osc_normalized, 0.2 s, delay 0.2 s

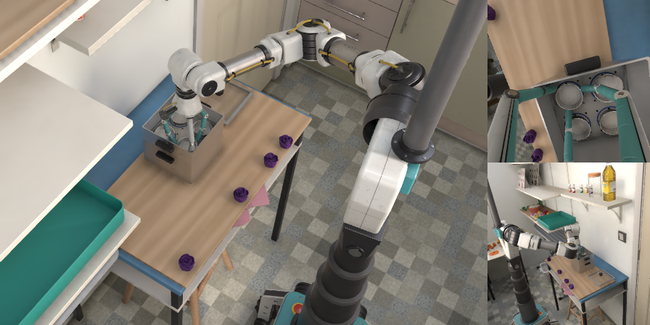R 548 -154 122, -5 7 -100, 59 -80 -9, 57, tips 0 -35 199, 30 17 200, -30 17 200. Base. Camera 53 949 1640, 17 -58 -79, -92 -38 8

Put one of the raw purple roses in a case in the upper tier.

[0.000, -0.006, 0.117, 0.000, 0.000, 0.000, 0.33, 0.000, 0.000, 0.000, 0.000, 0.000, 0.000, 0.000, 0.000, 0.000, 0.000, 0.000, 0.000]
